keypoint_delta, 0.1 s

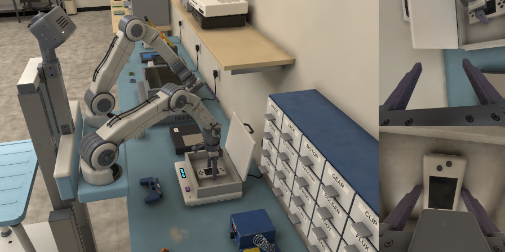R 83 1042 1261, 0 100 0, 21 0 -98, 80. L 81 792 1447, 60 77 -22, -80 58 -17, 80. Camera 1104, -1 53 85, 100 2 0

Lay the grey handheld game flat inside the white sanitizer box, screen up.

R500494500 L500500500500500500500500500
